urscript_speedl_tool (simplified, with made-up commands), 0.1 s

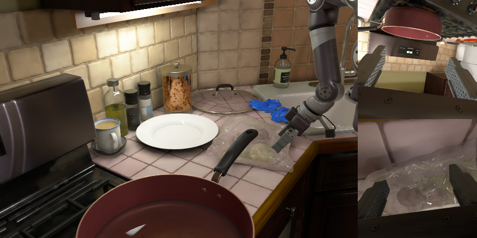R 314 517 969, -50 83 24, -46 -1 -89, 94. L 380 312 393, -88 44 16, -19 -2 -98, 94. Camera 542, -1 40 91, 100 3 0

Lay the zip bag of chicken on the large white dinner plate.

right: speedl(in_tool([0.024, -0.002, 0.037, 0.00, 0.00, 0.00]), a=5)
right: rq_move(0)
left: speedl(in_tool([0.000, 0.000, 0.000, 0.00, 0.00, 0.00]), a=5)
left: rq_move(0)
